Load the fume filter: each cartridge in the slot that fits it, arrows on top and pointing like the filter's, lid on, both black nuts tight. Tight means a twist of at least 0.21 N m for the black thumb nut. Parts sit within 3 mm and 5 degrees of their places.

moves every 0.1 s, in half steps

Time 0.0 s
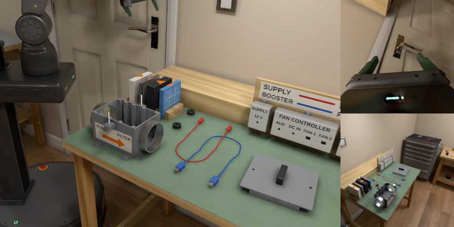C527 R477566605530573561405527515110e383469567

hold
B499498501
B497494504
B493488507
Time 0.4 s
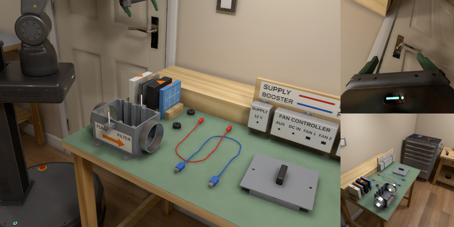C527 R476566604530573561405527514110e382469566

R498498497 B489481511
B486475514
B484470518
B481465521
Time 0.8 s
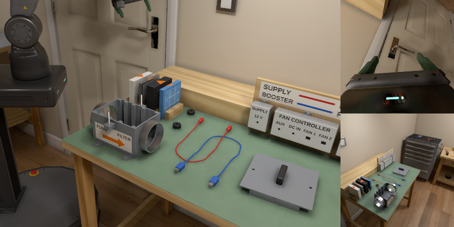C527 R468566597527573563404527510110e377469556

B478460524
B476455526
B474450529
B472447531
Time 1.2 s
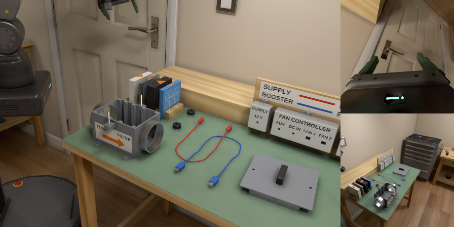C527 R455566585522573565404527502110e368469538

B470444533
B469441535
B468439536
B467438536
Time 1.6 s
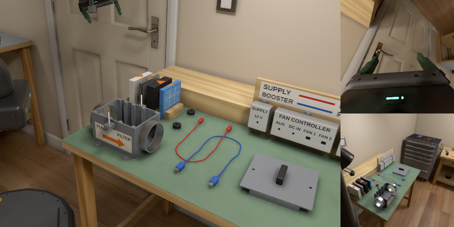C527 R440566568515573567404527491110e359469512

B467437537
B467437537
B467437537
R500500500 B468438536
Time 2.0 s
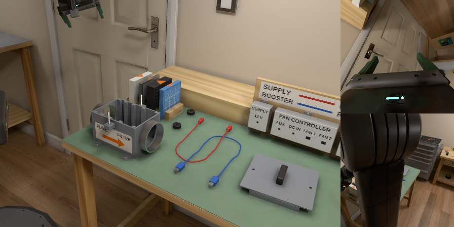C527 R427566549507573568406527481110e352469484

B469440535
B470443534
B471446532
B472449530
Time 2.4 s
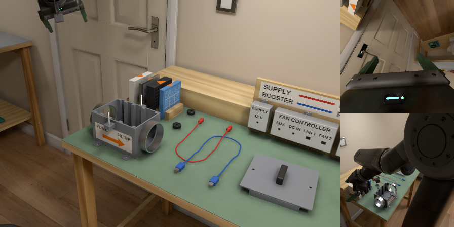C527 R416566530500573568408527471110e349469457

B474453528
B477457525
B480462522
B483467519
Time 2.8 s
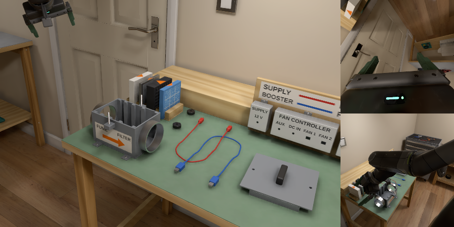C527 R410566515495573568411527464110e348469437

B485473516
B488479513
B491485509
B495491505
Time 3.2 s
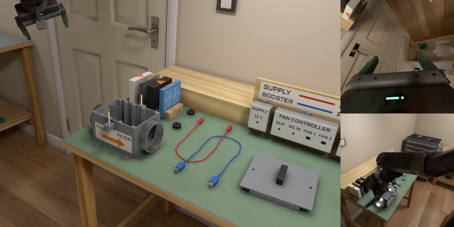C527 R408566508492573568412527461110e348469426

B499496503
B502494504
B505486507
B508476513
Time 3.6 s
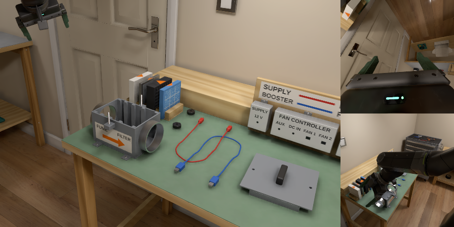C527 R409566507491573567413527460110e351469424

B512467518
B515459522
B517453526
B520447530
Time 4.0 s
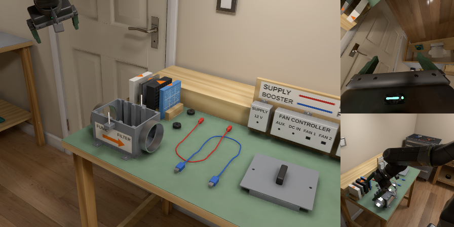C527 R419566501486573567416527453110e365469415

B522443532
B523439534
B524438535
B524438535
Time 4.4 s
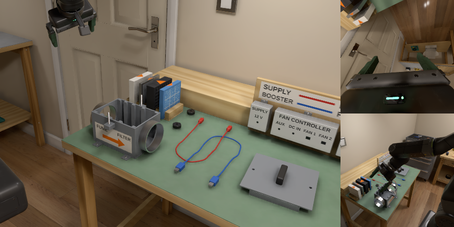C527 R433566495479573565421527445110e388469403

B523439534
B522441533
B520445531
B518450528
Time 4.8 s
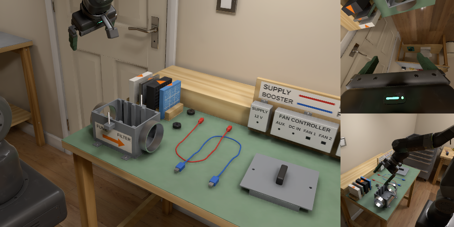C527 R447566490473573563427527437110e412469394

B516457524
B513465520
B510473515
B507482510
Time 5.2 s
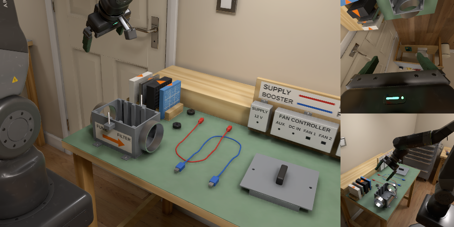C527 R456566487470573561431527433110e427469390

B503491505
hold
hold
hold
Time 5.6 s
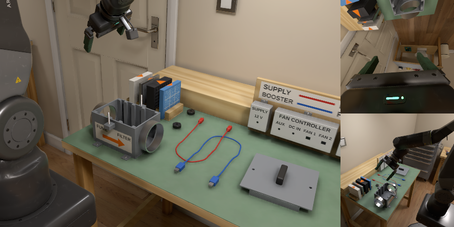C527 R456566487469573561431527433110e429469389

hold
hold
R500504500
R499516498e500518500
R499532498e499534498
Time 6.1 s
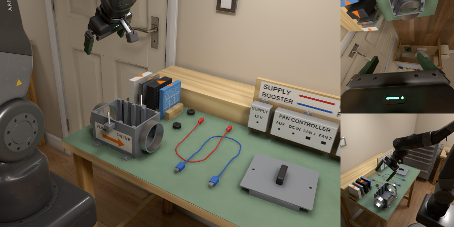C527 R456569487469573561431527433110e429470390

R500544500e501542502
R500552500e504542507
R500548500e502542503
R500542500e500542500
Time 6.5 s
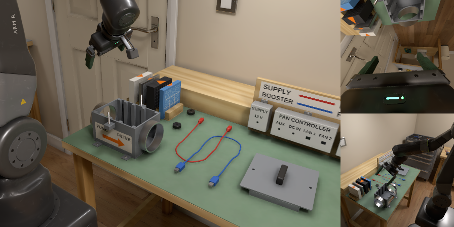C527 R456580488469573561431527433110e430480390

R499538498e499542498
R499540498e499540498
R499538498e500540500
R500538500e500540500
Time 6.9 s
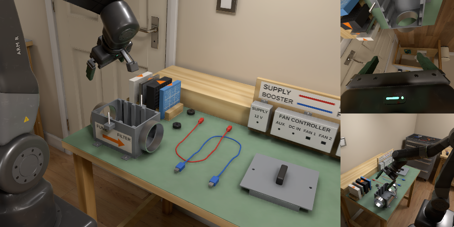C527 R456589487469573561431527433110e430489390

R502538499e500540500
R502532499e498540497
R499520498e495532492
hold
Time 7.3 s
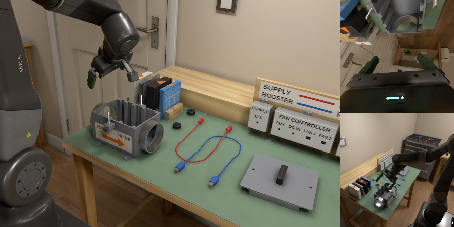C527 R456595487469573561431527433110e429497389

hold
hold
R500500500
hold
R501500502499498498500
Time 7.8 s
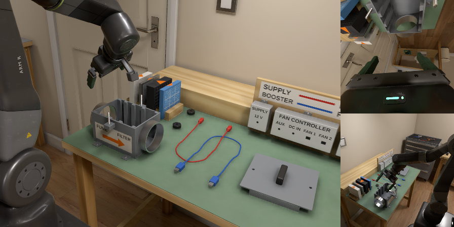C527 R456594487469573561431527433110e429497389

R503502505499496496500
R507502510501490490500
R509504518500482486500
R515506526499476479500
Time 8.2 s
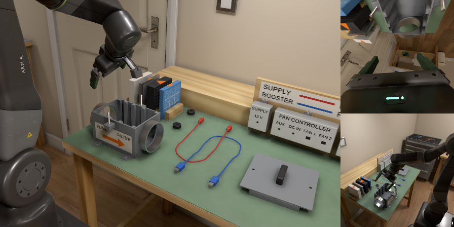C527 R457595490470575558439531427110e431497392

R519508536498468471500
R521508543498460463460
R527508552497454459460
R529508560496450457460
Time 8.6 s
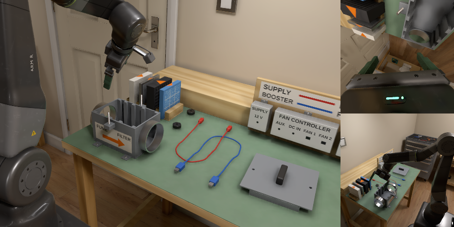C527 R462597499475584548472541413110e434499403

R529510567497448454500
R529510570495446453460
R526510573494444451464
R524510577494442451500
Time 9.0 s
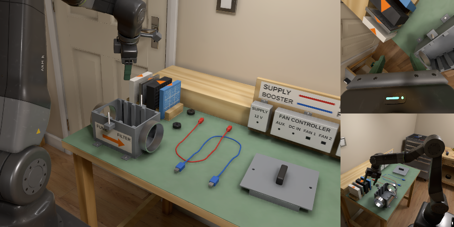C527 R469599515489593536525537411070e437504419

R522508581493442452500
R519510576492446455500
R514516569494452458500
R510520560496460464500
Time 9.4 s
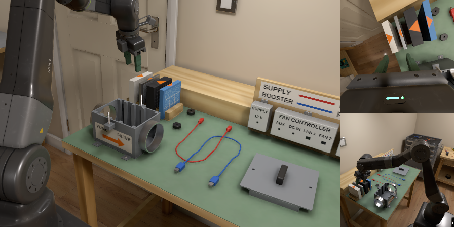C527 R473602532508595529569516429039e436512435

R508520549496468472500
R506520534497476481500
R504520521498484487500
R502516511500492493500
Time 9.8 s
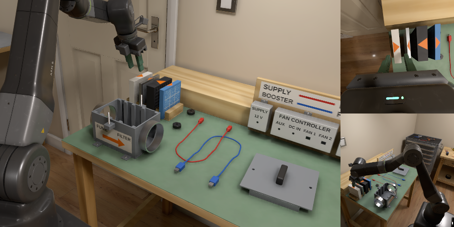C527 R475607541518594528583501444038e435517444

R501512504501498497500
R501508497
hold
R501498497
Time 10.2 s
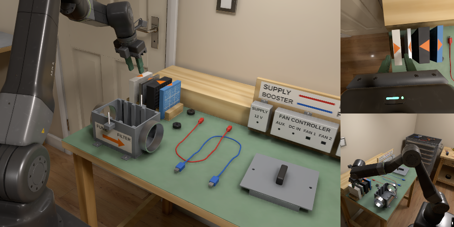C527 R475609542519594528583500445038e435518445

hold
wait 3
R501496494
hold
hold
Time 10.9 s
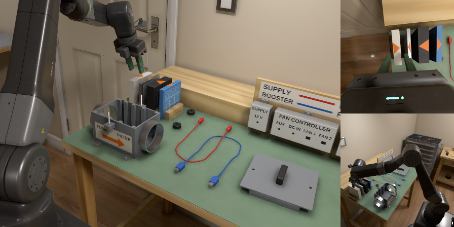C527 R475609541519594528583500445038e435517444

hold
R501504502
R503508505
R508514509
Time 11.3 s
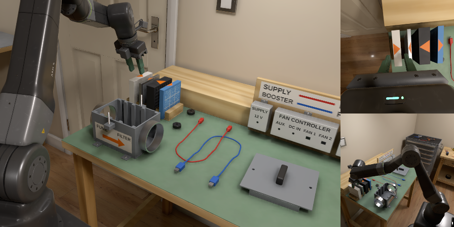C527 R475610542519594528583500445038e436518446

R510520512
R513528516
R512534514
R509532511
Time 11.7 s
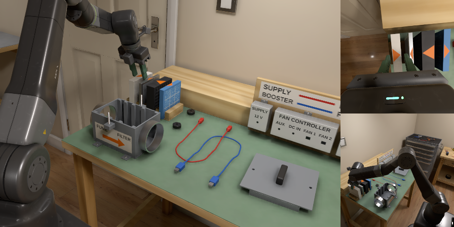C527 R478617546519594528583500445038e437522450

R505526508
R503518505
R504512502
hold
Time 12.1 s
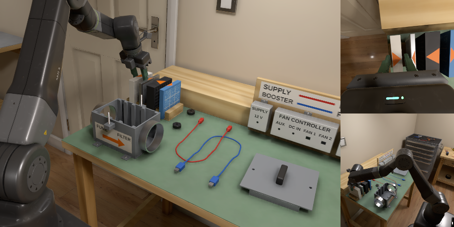C527 R479621547519594528583500445038e438525453

R501500497
R501498497500500500462
hold
hold
hold
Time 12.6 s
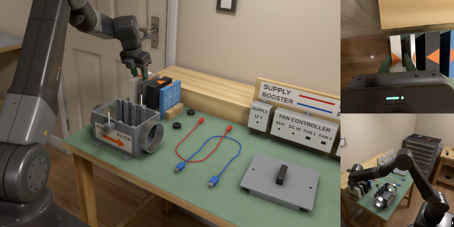C527 R479621547519594528583500445033e438525454

hold
hold
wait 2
R501488497
R501476497
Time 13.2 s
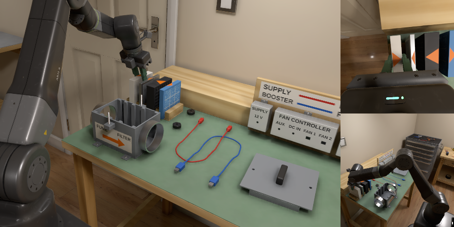C527 R479620547519594528583500445025e438525453

R499454498
R499434498
R501412497
R499400496
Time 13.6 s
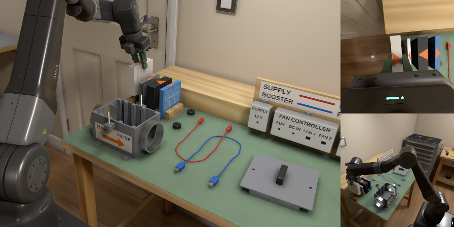C527 R479604547519594528583500445025e437521449

R499398491
R498406482
R498424463502500499500
R497442444
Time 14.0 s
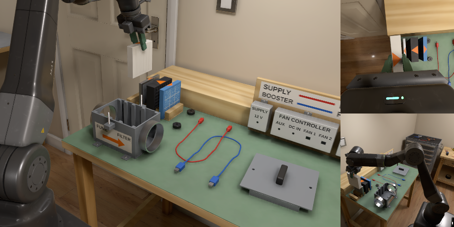C527 R478586542519594529583500445025e436515441

R496464421502500499500
R495482405503500498500
R493492395
R490496390502500499500
